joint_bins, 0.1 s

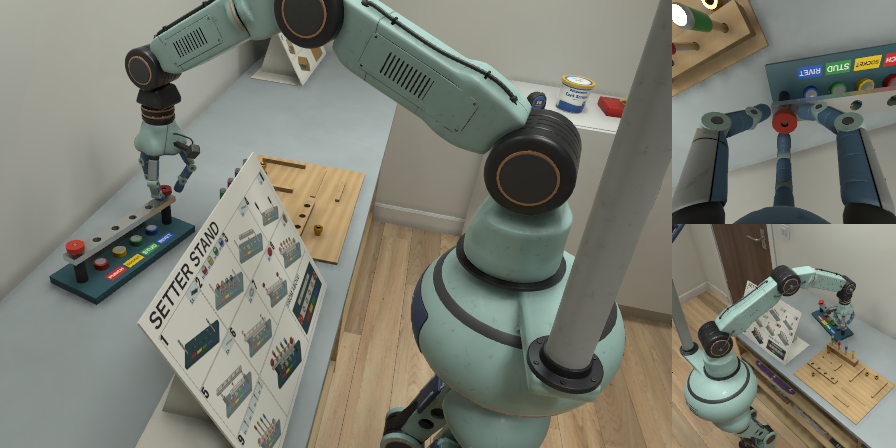R joints 14 57 62 1 57 -50, 631 -158 102, 0 0 -100, 81 59 0, 36, tips 0 -26 146, 23 13 146, -23 13 147. Torso joints 317. Base. Camera 172 728 688, 10 -83 -56, -98 -18 10

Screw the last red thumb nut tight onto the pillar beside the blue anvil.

128 128 128 128 128 88 66 128 128 128 128 128 128 128 128 128 128 128 128 128
